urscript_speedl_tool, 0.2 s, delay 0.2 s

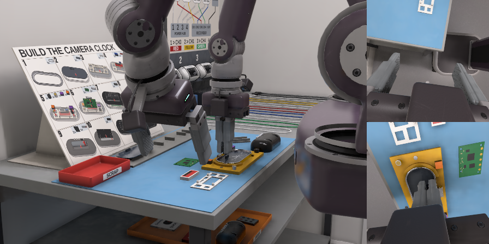R 93 265 1011, 0 100 1, -89 0 45, 5. L -14 189 708, 22 87 45, 89 1 -45, 94. Base. Camera 1089, 0 20 98, 100 0 0

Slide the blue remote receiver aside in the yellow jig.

speedl(in_tool([0.067, -0.006, 0.036, 0.00, 0.00, 0.00]), a=5) # right
rq_move(255) # right
speedl(in_tool([-0.002, 0.000, -0.001, 0.00, 0.00, 0.00]), a=5) # left
rq_move(0) # left
set_base([0.000, 0.000, 0.00])
